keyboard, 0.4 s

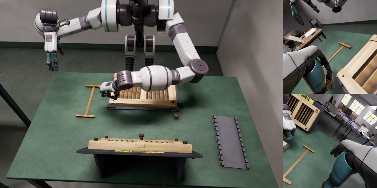R -501 776 922, 0 100 0, -4 0 -100, 119, tips 21 -14 152, 30 130 154, 6 130 155. L -200 955 774, -5 100 -1, 95 4 -32, 3, tips 24 -41 133, 27 -71 135, 9 -56 78. Base. Camera 1055, 0 76 65, 100 0 0

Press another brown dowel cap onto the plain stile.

L> d8 f29 w18 e2 x3
